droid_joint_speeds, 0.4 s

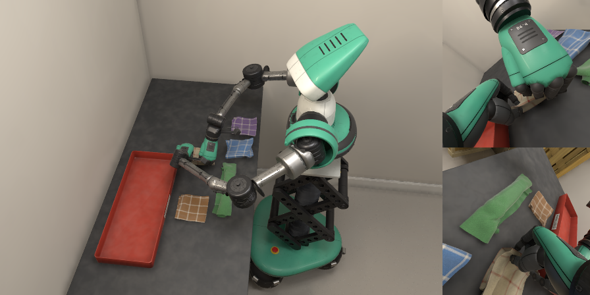R joints 79 15 -88 90 71 -63 -26, 453 96 884, 26 -23 -94, -9 96 -26, 0, tips 15 39 124, 16 56 125, 7 44 65, -10 42 57, -21 42 52. L joints 73 44 -81 77 123 -55 -71, 537 106 886, 2 -22 -98, -9 97 -22, 0, tips 15 -39 124, 17 -55 125, 7 -45 63, -10 -43 56, -22 -42 51. Torso joints 279. Base. Camera 149 1208 2229, 15 -66 -74, -98 -21 0

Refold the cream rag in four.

[-0.01, -0.18, -0.04, -0.15, -0.07, -0.01, 0.05, 1.00, 0.000, 0.000, 0.000, 0.000, 0.005, 0.000, 0.000, 0.000, 0.000, 0.000, 0.000, 0.000, 0.000, 0.000, 0.000, -0.08, 0.09, 0.04, -0.03, 0.11, -0.02, -0.20, 1.00, 0.000, 0.000, 0.000, 0.000, 0.000, 0.000, 0.000, 0.000, 0.000, 0.000, 0.000, 0.000, 0.000, 0.000, 0.000, -0.001, 0.000, 0.000, 0.000]
